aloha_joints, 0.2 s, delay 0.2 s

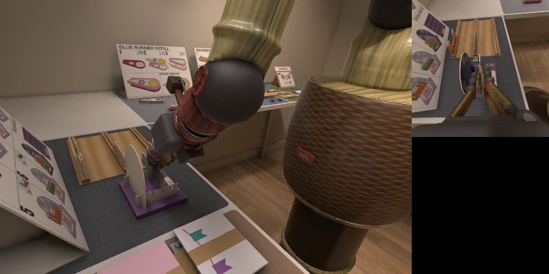R joints -17 37 30 94 -72 48 -22, 592 -37 101, 19 -69 -70, -97 -23 -3, 1. Torso joints 326. Camera 669 390 356, -37 -83 -42, -93 37 8
[-0.291, 0.652, 0.524, 1.649, -1.256, 0.844, -0.377, 0.01, 0.326]

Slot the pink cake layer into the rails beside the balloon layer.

[-0.285, 0.701, 0.503, 1.602, -1.219, 0.852, -0.422, 0.00, 0.326]
